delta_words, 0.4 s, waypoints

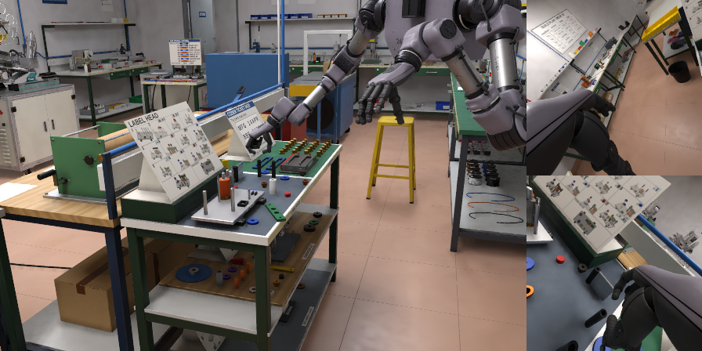R -29 525 1969, -4 100 0, -100 -4 -1, 14, tips 16 26 108, 23 66 110, 5 44 74, -11 40 66, -27 37 60. L 281 228 1158, -3 98 -21, 90 12 41, 96, tips 15 12 123, 26 -105 124, 5 -106 125, -16 -106 122, -40 -102 103. Base. Camera 1424, -1 30 95, 100 2 0

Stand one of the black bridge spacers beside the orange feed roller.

R right 1 down 41 away 1 tipaway 0 close 1t500500500i500501499m500500500r500500500l500500500 B500500500
